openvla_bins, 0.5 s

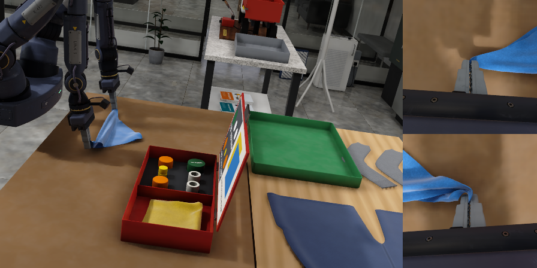R -384 36 1612, 8 92 39, -6 39 -92, 2. L -360 -116 1974, 8 92 37, -7 38 -92, 2. Base. Camera 1573, 13 -91 -39

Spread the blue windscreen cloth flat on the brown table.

126 127 128 128 128 128 92 126 129 128 128 128 128 0 128 128 128
